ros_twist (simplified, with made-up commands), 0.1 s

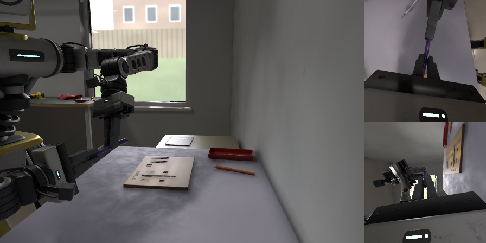R 393 -110 140, 22 97 10, 20 5 -98, 9. L 404 -47 155, 17 -44 -88, -93 23 -29, 11. Base. Camera 780 -617 334, -31 93 -19, 95 31 0

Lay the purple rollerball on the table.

right_twist: {linear: {x: 0.000, y: 0.000, z: 0.000}, angular: {x: 0.00, y: 0.00, z: 0.00}}
right_gripper: {position: 0.000}
left_twist: {linear: {x: 0.006, y: 0.000, z: 0.008}, angular: {x: 0.00, y: 0.00, z: 0.00}}
left_gripper: {position: 0.000}
cmd_vel: {linear: {x: 0.000, y: 0.000}, angular: {z: 0.00}}
